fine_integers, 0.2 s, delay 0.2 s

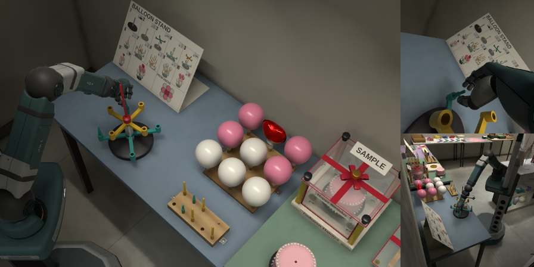R 294 567 134, 6 -1 -100, 32 95 1, 25, tips 15 28 124, 21 67 125, 4 69 125. Base. Camera 574 -633 1597, 1 58 -82, 100 -1 1
29446,56749,13421,5054,30371,-30,2516,1488,2755,12403,2082,6689,12531,409,6853,12461,0,0,0

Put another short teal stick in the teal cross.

29439,56757,14482,5049,30382,-55,2412,1486,2738,12404,2067,6614,12531,410,6662,12489,-5,0,1
